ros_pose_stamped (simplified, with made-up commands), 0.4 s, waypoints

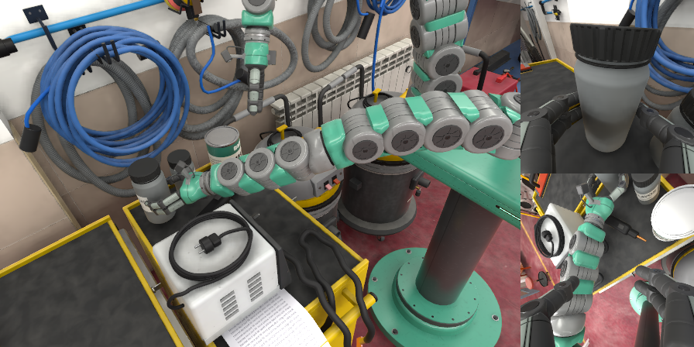R 593 -342 1101, 36 32 -88, -47 -75 -47, 78, tips 0 -48 145, 12 47 146, -12 47 147. L 865 -420 914, 68 -66 -33, -70 -72 -1, 69, tips 0 45 145, 12 -42 147, -12 -40 146. Camera 959 299 1546, -37 -65 -67, -83 55 -9
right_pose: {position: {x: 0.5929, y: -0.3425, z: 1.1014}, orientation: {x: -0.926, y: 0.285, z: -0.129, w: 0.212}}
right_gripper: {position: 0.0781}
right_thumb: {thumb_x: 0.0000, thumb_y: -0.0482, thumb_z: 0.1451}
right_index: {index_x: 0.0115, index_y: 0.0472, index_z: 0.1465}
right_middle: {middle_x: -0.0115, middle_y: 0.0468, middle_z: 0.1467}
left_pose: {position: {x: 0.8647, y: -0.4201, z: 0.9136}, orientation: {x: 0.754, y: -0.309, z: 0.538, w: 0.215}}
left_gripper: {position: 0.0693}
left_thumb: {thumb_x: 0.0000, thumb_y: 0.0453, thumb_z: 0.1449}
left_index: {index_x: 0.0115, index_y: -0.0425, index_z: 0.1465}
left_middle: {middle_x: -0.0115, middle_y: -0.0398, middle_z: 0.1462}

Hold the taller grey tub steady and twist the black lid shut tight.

right_pose: {position: {x: 0.5930, y: -0.3424, z: 1.1014}, orientation: {x: -0.926, y: 0.284, z: -0.129, w: 0.212}}
right_thumb: {thumb_x: 0.0000, thumb_y: -0.0485, thumb_z: 0.1451}
right_index: {index_x: 0.0115, index_y: 0.0480, index_z: 0.1464}
right_middle: {middle_x: -0.0115, middle_y: 0.0477, middle_z: 0.1466}
left_pose: {position: {x: 0.8668, y: -0.4203, z: 0.8980}, orientation: {x: 0.756, y: -0.306, z: 0.537, w: 0.217}}
left_gripper: {position: 0.0702}
left_thumb: {thumb_x: 0.0000, thumb_y: 0.0468, thumb_z: 0.1450}
left_index: {index_x: 0.0115, index_y: -0.0442, index_z: 0.1465}
left_middle: {middle_x: -0.0115, middle_y: -0.0415, middle_z: 0.1462}
